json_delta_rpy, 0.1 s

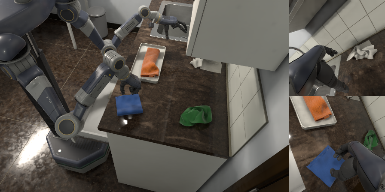R 464 -61 1002, -22 -15 -96, 78 56 -26, 33, tips 14 23 124, 24 71 125, 6 71 125, -10 40 66, -22 39 60. L 633 420 1043, 49 9 -87, -85 -16 -50, 96, tips 15 12 123, 24 -104 125, 6 -106 125, -10 -41 65, -21 -39 59. Base. Camera 658 -655 1761, -11 61 -79, 97 23 3

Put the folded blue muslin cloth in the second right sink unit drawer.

{"right": {"position": {"x": 1.0, "y": -1.8, "z": -0.7}, "rotation": {"roll": -0.1, "pitch": 0.2, "yaw": -2.6}}}
